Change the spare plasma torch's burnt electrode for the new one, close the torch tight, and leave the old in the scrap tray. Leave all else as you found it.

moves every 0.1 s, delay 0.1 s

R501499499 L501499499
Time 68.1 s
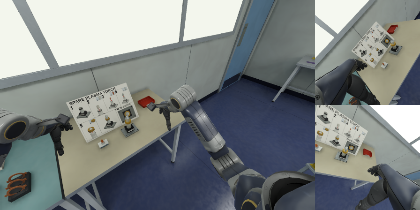C539 R512612362501600500472500596096t515488623i521606624m504606625r487607622l472604602e567614307 L412603326500600500528500404096t515512623i521394624m504394625r487393622l472396602e387599246

B502499501
B508495505
B515490510
B523486514
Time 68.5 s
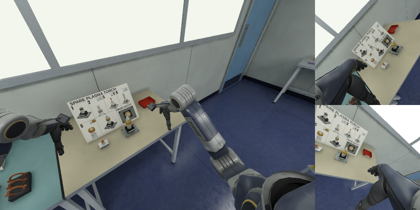C538 R512611363501600500472500596096t515488623i521606624m504606625r487607622l472604602e568614309 L412603326500600500528500404096t515512623i521394624m504394625r487393622l472396602e388599248

R502502503 B530482518
B536478522
B542475526
B547473529
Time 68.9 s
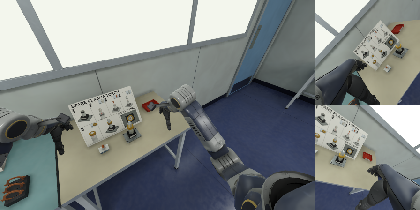C539 R512612363501600500472500596096t515488623i521606624m504606625r487607622l472604602e567614308 L412603326500600500528500404096t515512623i521394624m504394625r487393622l472396602e387598247

B550471532
B553469533
B555468534
B556467534
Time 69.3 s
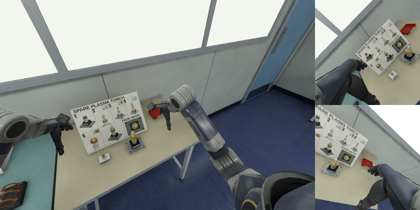C539 R512612362501600500472500596096t515488623i521606624m504606625r487607622l472604602e567614308 L412603326500600500528500404096t515512623i521394624m504394625r487393622l472396602e387598246

B555468534
B553469533
B550470532
B547472529
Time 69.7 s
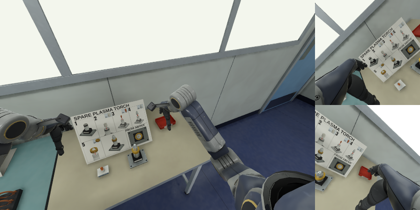C539 R512612362501600500472500596096t515488623i521606624m504606625r487607622l472604602e567614307 L412603325500600500528500404096t515512623i521394624m504394625r487393622l472396602e387598245

B542475526
B536479523
B530482519
B523486514
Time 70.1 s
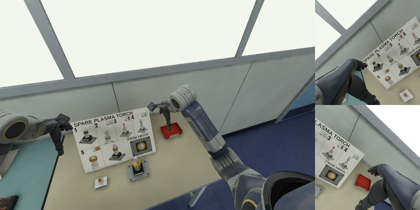C539 R512612361501600500472500596096t515488623i521606624m504606625r487607622l472604602e567614306 L412603325500600500528500404096t515512623i521394624m504394625r487393622l472396602e387598245

B516490510
B509495505
hold
hold
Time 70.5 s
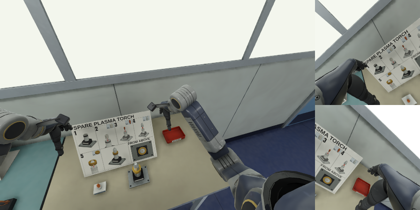C539 R512612361501600500472500596096t515488623i521606624m504606625r487607622l472604602e567614307 L412603325500600500528500404096t515512623i521394624m504394625r487393622l472396602e387598245

hold
hold
hold
hold
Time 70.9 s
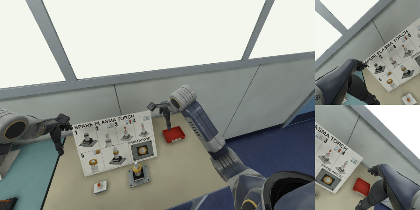C539 R512612362501600500472500596096t515488623i521606624m504606625r487607622l472604602e567614307 L412603326500600500528500404096t515512623i521394624m504394625r487393622l472396602e387598246

hold
hold
hold
R501501499 L501501499
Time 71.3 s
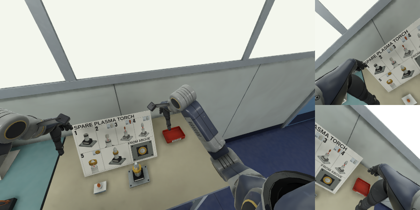C539 R512612362501600500472500596096t515488623i521606624m504606625r487607622l472604602e567614307 L412603326500600500528500404096t515512623i521394624m504394625r487393622l472396602e387598246

R501506499e500506501 L501506499e500506501
R500513499e499513501 L501513499e500513501
R500519499e499519500 L500519499e500519501
R501524500e500522498 L500523500e501523500
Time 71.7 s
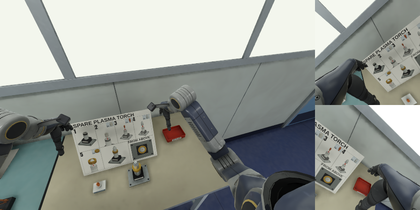C539 R512612362501600500472500596096t515488623i521606624m504606625r487607622l472604602e567614307 L412604326500600500528500404096t515512623i521394624m504394625r487393622l472396602e387599246

R501525499e500523497 L500525499e502524499
R500521499e500521499 L501521499e501521500
R500519499e500519501 L501519499e500519501
R501519499e500520501 L501519499e500519501
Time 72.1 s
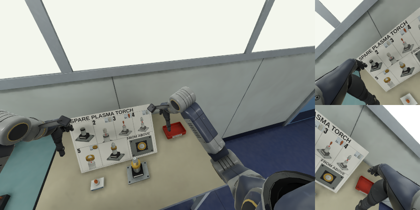C539 R512614362501600500472500596096t515488623i521606624m504606625r487607622l472604602e568615306 L412605326500600500528500404096t515512623i521394624m504394625r487393622l472396602e388600245

R501519499e499520501 L501519499e500520501
R501520499e499520500 L501520499e500521501
R500519499e500520501 L501519499e500520501
R500520499e500520501 L500519499e500520501
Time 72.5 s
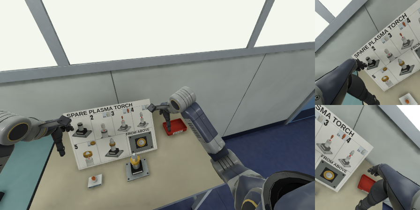C539 R512613362501600500472500596096t515488623i521606624m504606625r487607622l472604602e567615306 L412605326500600500528500404096t515512623i521394624m504394625r487393622l472396602e388600245

R500520499e500520501 L500519499e500520501
R501519499e500520501 L501519499e500520501
R501515499e499518503 L501515499e499517503
R501509499e499512504 L501509499e499512504
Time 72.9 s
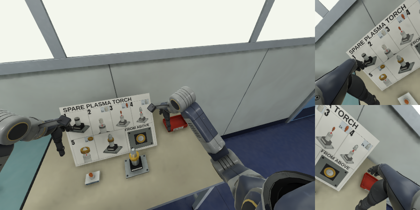C539 R512613362501600500472500596096t515488623i521606624m504606625r487607622l472604602e567615307 L412604326500600500528500404096t515512623i521394624m504394625r487393622l472396602e388599246

hold
hold
hold
hold
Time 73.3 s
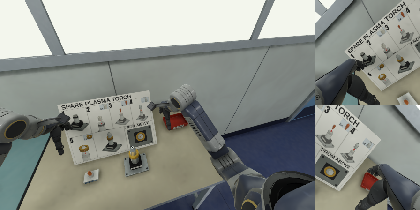C539 R512612362501600500472500596096t515488623i521606624m504606625r487607622l472604602e567614307 L412603326500600500528500404096t515512623i521394624m504394625r487393622l472396602e387598246

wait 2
Rr500497501
Ri501500500m501500500r500476499l501488505
Ri502500500m502500500r501442481l505457504
Ri502500500r502442455l507438480
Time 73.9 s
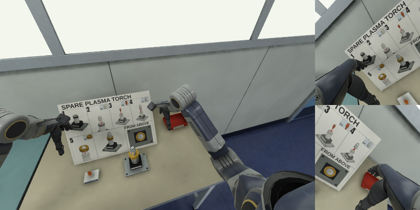C539 R512612362501600500472500596096t515488623i522605624m505606625r487588622l473595606e567614307 L412603326500600500528500404096t515512623i521394624m504394625r487393622l472396602e387599246

Rr503465451l505452456
Rl502481459
Rl500499478
Rr500500494l501501493
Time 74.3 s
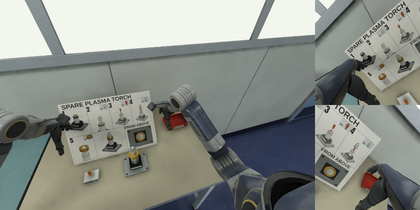C539 R512612362501600500472500596096t515488623i523606624m506606625r490540570l478538563e567614307 L412603326500600500528500404096t515512623i521394624m504394625r487393622l472396602e387599246

R499499497500501500500t500505501i500491501m500494500r500501496l501501496 L499500496
R494495491500504500500t500512501i500485501m500488500 L497499489
R488490482500509500500t500512501i501487500m500488500l500500499 L493498479
R481484473500514500500t500513500i501489500m500488500 L489497467
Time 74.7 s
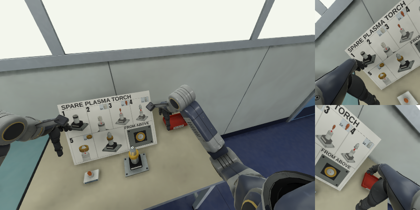C539 R509610358500600500478500598080t515499624i523591625m506595625r490540566l479539559e564613309 L410603321500600500528500404096t515512623i521394624m504394625r487393622l472396602e387600242

R475479469500515501500t500512500i500489500m500488500e492471527 L487496461
R477481472500514500500t500511500i500495500m500488500e516440539 L488497463
R484486477499513499500t500505500i500496500m501495500e522425538 L490497468e496499469
R488489479499512500500t500504500i500498500m501496500e511426529 L491497470e494494466
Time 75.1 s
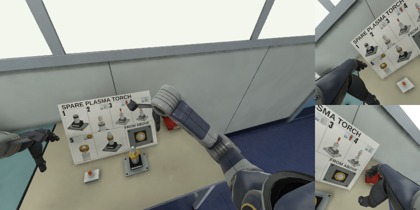C539 R501603348501600501497499600057t515511624i524583625m506582625r490540566l479539560e567592323 L406602307500600500528500404096t515512623i521394624m504394625r487393622l472396602e387603229

R481489474499514501500t500510499i499493500m500495499r500500499l500500499e492421524 L489497468e496493463
R471490467498519500500t500502500i500499500m500499500l501500500e470414518 L488497465e500494459
R466499465499522500500l500500501e451427509 L489497469e504498467
R464511469500523500500l500500501e443454501 L492498477e505502480
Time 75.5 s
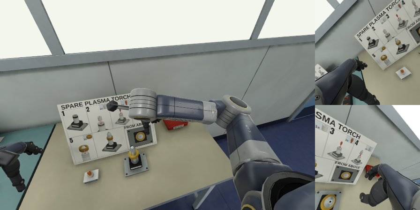C539 R490599336501600500522500598048t515516624i523579625m506580625r490540566l479539559e554558330 L401601293500600500528500404096t515512623i521394624m504394625r487393622l472396602e387601212

R468523476499522501500t500498500e446477496 L497499488e503502491
R476530483499520501500e455491494
R486532490500517501500e467496494 L502499500
R494531494500515500500e478496495
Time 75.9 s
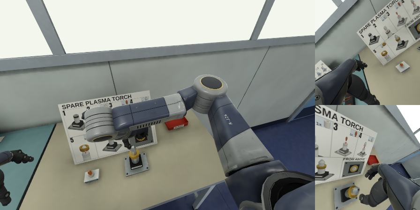C539 R478610326500600500551500586052t515513624i524580625m507581625r490540566l479539560e535551328 L399600289500600500528500404096t515512623i521394624m504394625r487393622l472396602e389601210

R498529496499514500500e483494495
R500528498500512501500e485495495
R501524500500510501500e487495495
R501519500500508500500e490496496
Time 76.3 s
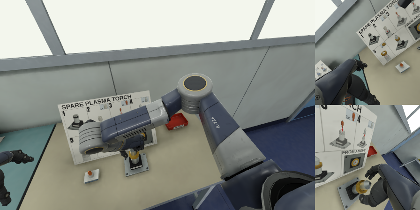C539 R477624325500600500569500572052t515513624i524580625m507581625r490540566l479539560e528549326 L399600289500600500528500404096t515512623i521394624m504394625r487393622l472396602e388602210

R501512499500505500500e492498497
Re496497498 L501499499
hold
hold
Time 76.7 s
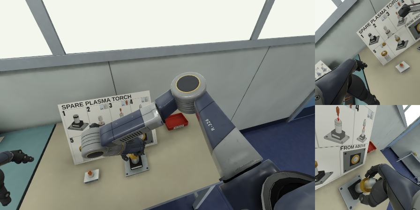C539 R477627325500600500572500569052t515513624i524580625m507581625r490540566l479539560e525548325 L399600289500600500528500404096t515512623i521394624m504394625r487393622l472396602e388602209

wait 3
R502499499 L502499499
hold
hold
Rt500501500i500499500m500499500
R502499499t500510500i500491500m500491500
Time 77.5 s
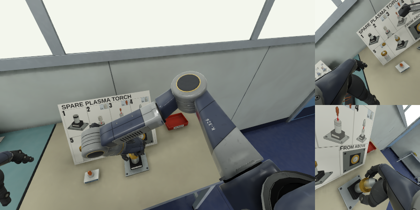C539 R477627325500600500572500569051t515514624i524579625m507580625r490540566l479539560e526548325 L399600289500600500528500404096t515512623i521394624m504394625r487393622l472396602e388601209

R503499499t500512500i500488500m500488500
Rt500511500i500488500m500488500
R502500499500499500500t500504499i499498499m500498499l500500499
Rt502519495i498493497m499493496r500500498l500500498
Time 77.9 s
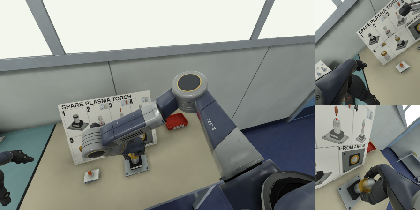C539 R477627325500600500571500570037t515520625i524572626m507572626r490540565l479539559e526548325 L399600289500600500528500404096t515512623i521394624m504394625r487393622l472396602e388601209

R501500499500499500500t503532489i498486496m499487494r500500497l501500497
R501499499500498500500t503535488i498483496m499485494r500500497
R502499499500496500500t503535487i498481495m500482494r500500497l501501497
R502499500500492500500i498480495r500500497
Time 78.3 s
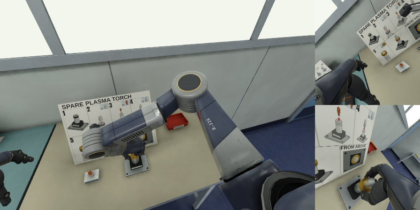C539 R477627325500600500569500572035t517523624i523572625m506572625r490540562l479539556e527547325 L400600289500600500528500404096t515512623i521394624m504394625r487393622l472396602e388601209

R502499500500485500500t501534488r500500497l500500498
R501499500500475501500t500535487r500500497l500500498
R500499500500464501500e519487502
R499499501501455501500t497535487m500486495r500501498l500501498
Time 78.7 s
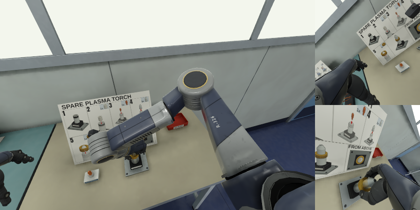C539 R478627325500600500531500595034t520522624i523572625m506569625r490540558l479540553e532544326 L399600289500600500528500404096t515512623i521394624m504394625r487393622l472396602e388602210

R498499501501449501500e537483502
R498499500500447501500e544482500
R500499499500447501500r499501499l500501499 L501499499
R501499499500447501500e558501499
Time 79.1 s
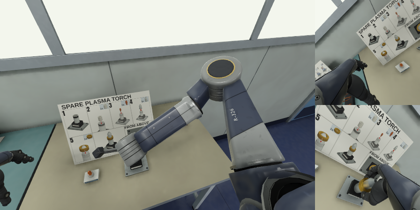C539 R477627325500600500454500589034t513522624i524571625m506571625r490541557l478541552e551538327 L399600289500600500528500404096t515512623i521394624m504394625r487393622l472396602e388602209

R501499499500449501500
R500499499500458501500t504535487i498482495m499484494r500501499
R500499498500468501500e520493493
R500499498500472500500e516499496
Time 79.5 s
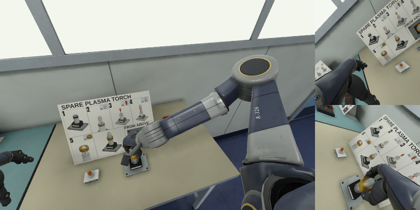C539 R477627325500600500415500553034t513522624i524571625m506571625r490542556l478542552e566536324 L399600289500600500528500404096t515512623i521394624m504394625r487393622l472396602e388602209

R501499499500474500500t504528491i498485496m500487495r500501499l500501499e513503498
R501499499500476501500t504526492i498486496e511505499
R501498499500477501500t504525493i498487497m500488496e512515501
R500498499501477500500
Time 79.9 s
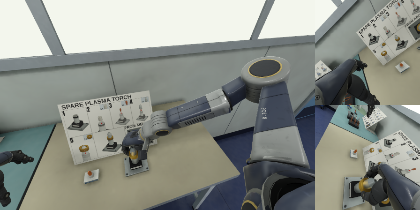C539 R477627325500600500401500514035t514522624i524572625m506571625r490543555l478543551e572539324 L399600289500600500528500404096t515512623i521394624m504394625r487393622l472396602e388602209

R500499499501477500500m500489496
R501499499500474500500t502526492i498486496m500488496
R501498499500468500500t503529491i498484496m500487496e503544505
R501498499500462501500t502525493i499486497m500489496
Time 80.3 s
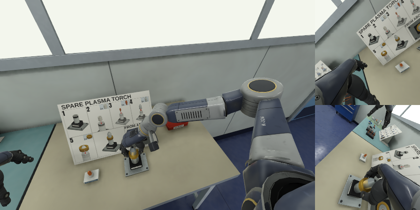C539 R477627325501600500402501478035t514522624i524572625m506571625r490543555l478543551e576557326 L399600289500600500528500404096t515512623i521394624m504394625r487393622l472396602e388601209

R501499498501457501500t502528491i499484496m500487495e478529508
R501499498501451500500t503531489i498483495m499485494
R502499498501448500500t503527492i498485496m499487496e455513510
R502499498500447500500t503525493i498486497m499489496
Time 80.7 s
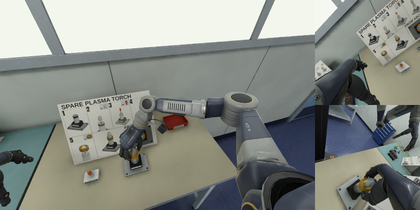C539 R477627325500600500441500419034t514522624i524572625m506571625r490543555l478543551e563567329 L399600289500600500528500404096t515512623i521394624m504394625r487393622l472396602e388601209

R502499498501447500500t503526493m500488496e446498505
R502499498501448500500
R502499498500463499500t504530490i498484495m500487495
R502499499500485499500t504534488i498482495m500485494
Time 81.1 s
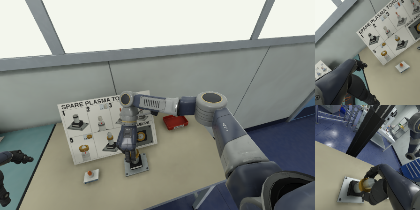C539 R477627325500600499507499400034t515522624i524571625m506571625r490543555l478543551e543567330 L400600288500600500528500404096t515512623i521394624m504394625r487393622l472396602e389601209

R503499499t504536487i498481495m500485494
Ri498482495
R501499499500500500500t504534488
hold
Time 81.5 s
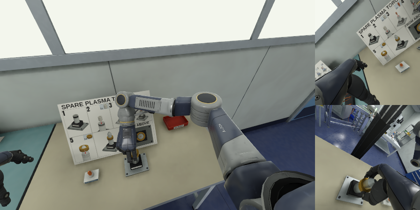C539 R477627325500600499510499401034t515522624i524571625m506570625r490543555l478543551e542567330 L400600289500600500528500404096t515512623i521394624m504394625r487393622l472396602e388601209

R502499499m499486495
hold
hold
R501499499
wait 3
Rt503529491i498485496m500488496
Rt503526493i498486497m500490497e500509499
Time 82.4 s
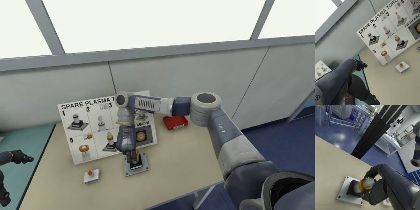C539 R477627325500600500510500401034t515522624i524571625m506571625r490543555l478543551e542567330 L400600289500600500528500404096t515512623i521394624m504394625r487393622l472396602e388601209

Re499514499
Rt502520495i498490497m500492497e499512499
R502499499501502500500t501507499i500496499m500497499
R503499499501505500500t500499500i500501500m500501500
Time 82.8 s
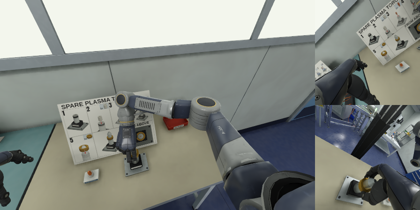C539 R477627325500600500509500400036t514521624i524572625m506571625r490543555l478543551e543571330 L399600289500600500528500404096t515512623i521394624m504394625r487393622l472396602e388601209

R503499499500513500500t500498500i500502500m500502500
R503499500499523500500t501498500i500503500m500503500
R502500500500536500500t501497500i500504500m500504500
R502500500500546500500t501496500m500504500r500498504l500500503e545510496
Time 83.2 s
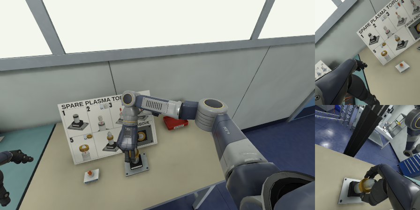C539 R477627325500600500474500403042t515518624i524575625m506575625r490543555l478543551e553574330 L400600289500600500528500404096t515512623i521394624m504394625r487393622l472396602e388601209

R502499499500549500500t500498500r500499503l500498503e549505493
R501499499500550500500m500501500r500498506l501498504
R501499499500550501500r500499504l501497506e542495490
R501499499500549501500l501498504
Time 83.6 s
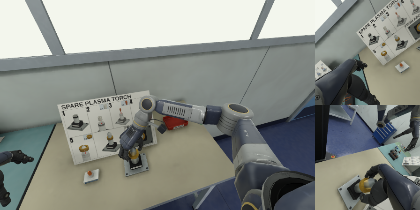C539 R477627325501600500415501447047t515516624i524577625m506578625r490541562l478540556e573575326 L399600289500600500528500404096t515512623i521394624m504394625r487393622l472396602e388602209

R501499499500543501500r500500502l501499503
R501499499500537501500r500500502l500500502e516479496
R501500499499535501500r500500502
R501500499499535500500r500500502e502487500
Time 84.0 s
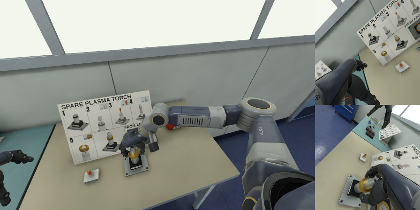C539 R477627325500600500400500505047t515516624i524577625m506578625r490540564l478539559e581566324 L399600289500600500528500404096t515512623i521394624m504394625r487393622l472396602e388601209

R501500498500535500500r500500502
R500500498500536500500
R500500499500539500500
R500499500500543500500
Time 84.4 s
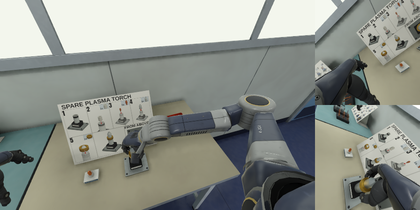C539 R477627325500600500418500557047t515516624i524577625m506578625r490540566l478539560e576568326 L399600289500600500528500404096t515512623i521394624m504394625r487393622l472396602e388601210

R500499500500547500500e459514511
R500500500500549499500
R500501500500550499500e444512507
R501501499499551499500e445510503
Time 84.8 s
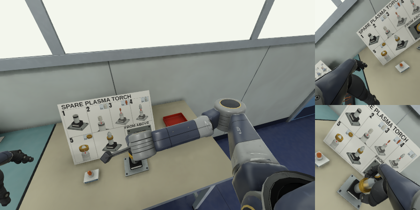C539 R477627325499600500476500597047t515516624i524577625m506578625r490540566l478539560e557574330 L399600289500600500528500404096t515512623i521394624m504394625r487393622l472396602e388601209

R502501498499551498500e446494501
R502500498499551498500e448475499
R501499499500551498500e452465496
R501499499500548499500e461467493 Le500500501
